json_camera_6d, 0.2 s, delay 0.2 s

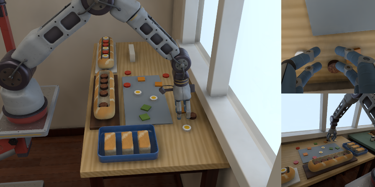R 179 83 1258, 12 84 53, -1 -54 84, 28, tips 18 -23 146, 18 22 146, -18 23 147, -18 -22 146. Base. Camera 779, 0 -84 -54
{"arm": {"position": [0.179, 0.083, 1.258], "rotation": [-0.993, 0.105, 0.052, -0.013, -0.536, 0.844], "gripper": 0.028, "thumb": [0.018, -0.023, 0.146], "index": [0.018, 0.022, 0.146], "middle": [-0.018, 0.023, 0.147], "ring": [-0.018, -0.022, 0.146]}, "base": [0.000, 0.000, 0.000]}

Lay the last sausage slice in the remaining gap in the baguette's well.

{"arm": {"position": [0.180, 0.074, 1.262], "rotation": [-0.895, -0.279, 0.349, 0.445, -0.484, 0.754], "gripper": 0.047, "thumb": [0.018, -0.032, 0.146], "index": [0.018, 0.032, 0.146], "middle": [-0.018, 0.031, 0.147], "ring": [-0.018, -0.032, 0.146]}, "base": [0.000, 0.000, 0.000]}
